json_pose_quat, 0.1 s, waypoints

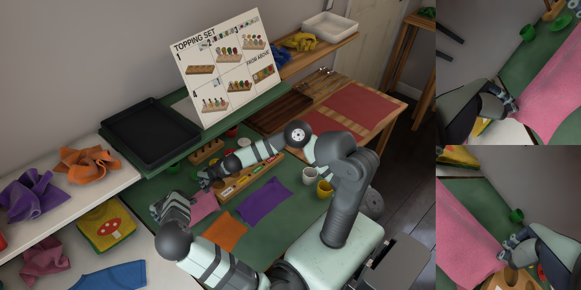R 577 -1 86, -1 0 -100, 100 -1 -1, 0, tips 13 28 104, 18 40 105, 4 39 106, -11 38 102. L 574 202 85, -1 0 -100, -100 1 1, 0, tips 13 -34 105, 17 -43 106, 3 -42 105, -10 -38 102. Base. Camera -126 573 1165, 54 -49 -69, -68 -73 -1
{"right": {"position": [0.577, -0.001, 0.086], "rotation": [0.002, -0.710, -0.704, 0.002], "gripper": 0.000, "thumb": [0.013, 0.028, 0.104], "index": [0.018, 0.040, 0.105], "middle": [0.004, 0.039, 0.106], "ring": [-0.011, 0.038, 0.102]}, "left": {"position": [0.574, 0.202, 0.085], "rotation": [0.003, 0.703, -0.711, -0.003], "gripper": 0.000, "thumb": [0.013, -0.034, 0.105], "index": [0.017, -0.043, 0.106], "middle": [0.003, -0.042, 0.105], "ring": [-0.010, -0.038, 0.102]}, "base": [0.000, 0.000, 0.000]}

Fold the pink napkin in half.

{"right": {"position": [0.602, -0.001, 0.064], "rotation": [0.000, -0.707, -0.707, 0.000], "thumb": [0.017, 0.063, 0.085], "index": [0.014, 0.019, 0.092], "middle": [0.005, 0.027, 0.098]}, "left": {"position": [0.598, 0.202, 0.064], "rotation": [0.000, 0.707, -0.707, -0.001], "thumb": [0.018, -0.070, 0.082], "index": [0.016, -0.021, 0.093], "middle": [0.004, -0.030, 0.098]}}
